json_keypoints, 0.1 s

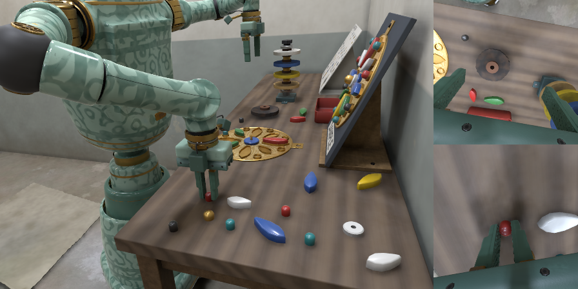R 438 -258 19, 0 0 -100, 100 8 0, 17. L 352 359 221, 1 0 -100, 0 100 0, 110. Base. Camera 709 -757 388, -40 82 -41, 91 40 -8
{"right": {"points": [437.4, -257.6, 139.4, 419.4, -259.4, 19.3, 456.2, -256.5, 19.4]}, "left": {"points": [351.1, 358.5, 341.0, 352.5, 423.8, 221.2, 352.5, 293.8, 220.8]}, "base": [0.0, 0.0, 0.000]}

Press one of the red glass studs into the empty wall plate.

{"right": {"points": [438.4, -258.2, 140.6, 424.7, -259.7, 20.6, 452.2, -257.5, 20.6]}, "left": {"points": [351.3, 358.6, 340.9, 352.6, 423.9, 221.1, 352.7, 293.9, 220.7]}}
